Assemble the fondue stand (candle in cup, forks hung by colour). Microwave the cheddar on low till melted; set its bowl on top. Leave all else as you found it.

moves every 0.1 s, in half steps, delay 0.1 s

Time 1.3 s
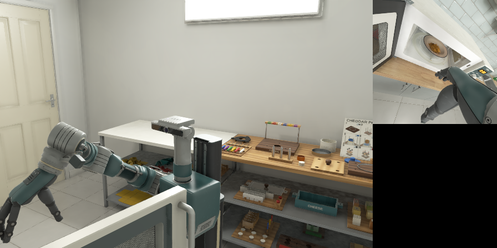C514 R403602401500600500427499432096t515488623i521606624m504606625r487607622l472604602e414593492

R504500502
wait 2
R503500499
Re496496498
hold
Re490494502
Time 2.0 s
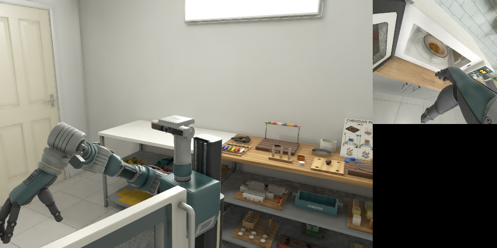C514 R403602401500600500427500432096t515488623i521606624m504606625r487607622l472604602e413593492

Re488494501
Re488490503
Re488492503
Re488490503
Re486488502
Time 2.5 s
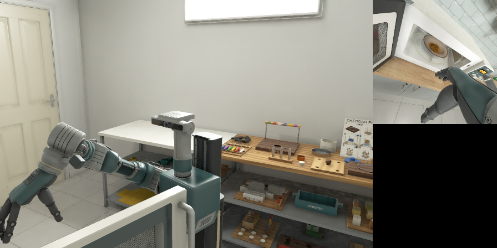C514 R403602401500600499427499432096t515488623i521606624m504606625r487607622l472604602e410590493

Re486488502
Re486486502
Re485486504
Re485484504
Re485484504
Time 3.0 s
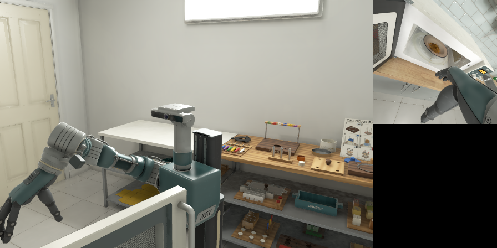C514 R403602401500600499427499432096t515488623i521606624m504606625r487607622l472604602e407586494

Re485482504
Re485480504
Re486480502
Re486480502
Re486480502
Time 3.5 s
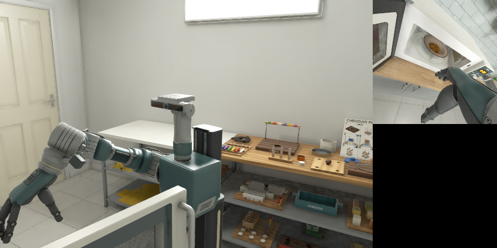C514 R403602401500600500427500432096t515488623i521606624m504606625r487607622l472604602e403581495

R504500502e486480502
Re487480501
Re488478501
Re488480501
Re489480500
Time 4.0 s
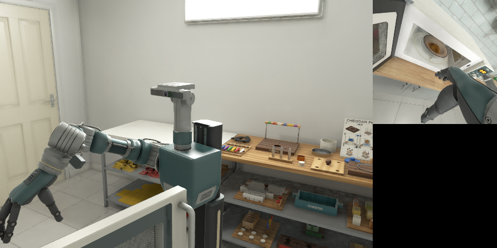C514 R403602401500600500427500432096t515488623i521606624m504606625r487607622l472604602e399575497

Re489480500
Re491478500
Re491480500
Re492480499
Re492480499
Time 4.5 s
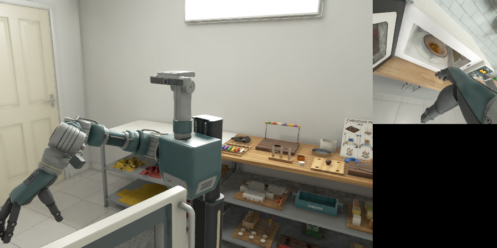C514 R403602401500600500427500432096t515488623i521606624m504606625r487607622l472604602e396569497

Re492478499
Re492478499
Re494476499
Re495480498
Re495480498
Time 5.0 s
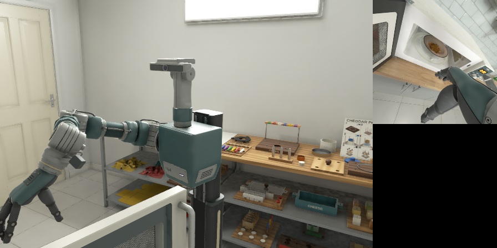C514 R403602401500600500427500432096t515488623i521606624m504606625r487607622l472604602e394563497

Re495480498
Re495480498
Re496478498
Re496480498
Re497482497
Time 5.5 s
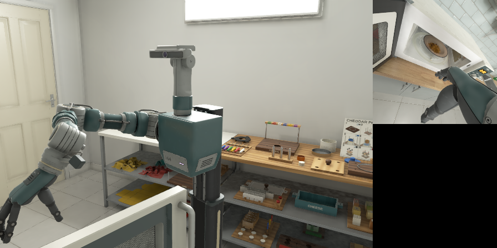C514 R403602401500600500427500432096t515488623i521606624m504606625r487607622l472604602e393557497

Re497482497
Re497482497
Re497480497
Re497476497
Re500478496
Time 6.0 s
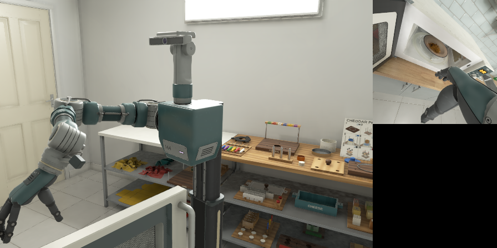C514 R403602401500600500427500432096t515488623i521606624m504606625r487607622l472604602e392551497

Re500482496
Re500484496
Re500484496
hold
R504498502e499486497
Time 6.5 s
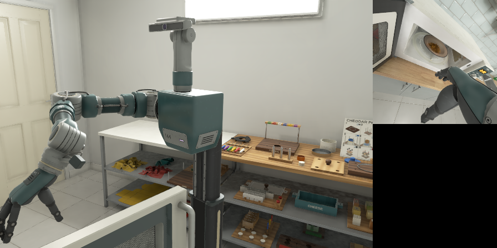C514 R403602401500600500427500432096t515488623i521606624m504606625r487607622l472604602e391546496

Re502484496
Re502484496
R504500500e502492496
Re502492496
Re502492496
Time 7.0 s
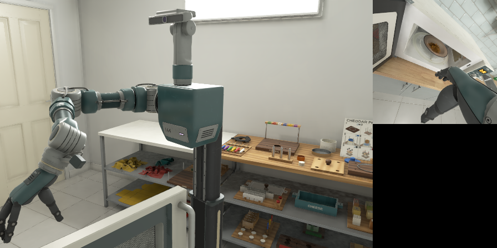C514 R403602401500600500427500432096t515488623i521606624m504606625r487607622l472604602e392542496

hold
Re501496498
hold
hold
Re501498498
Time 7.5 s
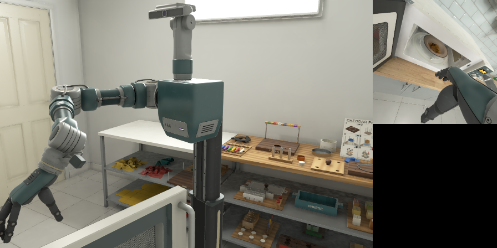C514 R403602401500600500427500432096t515488623i521606624m504606625r487607622l472604602e392540496

hold
hold
hold
hold
R491484535497504497500t500502501i500498501m500497500r500497500l500498501
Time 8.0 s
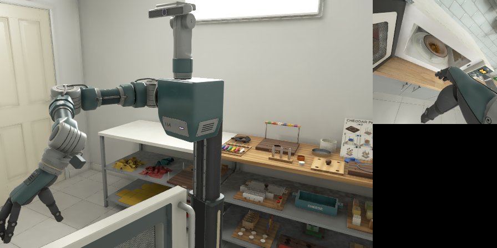C514 R403602401500600500427500432096t515488623i521606624m504606625r487607622l472604602e392540496

R479470572496508489500t500508501i500492501m500492500r500492500l500494503
R470460596493512486500t500511501i500489501m500488500r500488500l500492504
R469460602492512483500t500512500i500488500m500488500r500488500
R469462602494512484500t500506501i500498500m500499500r500495500l501496502
R470462601494512484500t500521501i500490501m500495500r500496500l501496502
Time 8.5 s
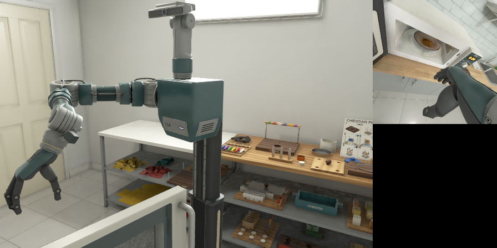C514 R397594421510599493422504438077t515501624i521592625m504593625r488593622l472596606e383537515

R470462601495512482500t500502500i500499500m500499500
R470460601495512482500t501515499i500491500m500494500l500497501
R469460602494512484500t500492499i500502499m500498500
R469462602494510484500
R470462601494510484500
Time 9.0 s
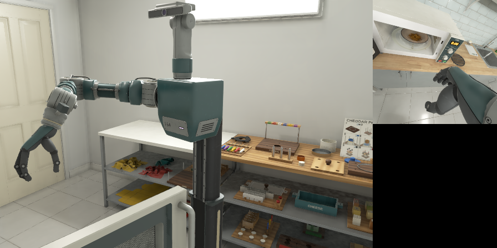C514 R389585448523596486416512446064t515510625i521588626m504590625r488591622l473592608e379536546

R470462601494512484500
R470460601494512484500
R470462601495512482500
R470462601493512481500
R470462601492512483500
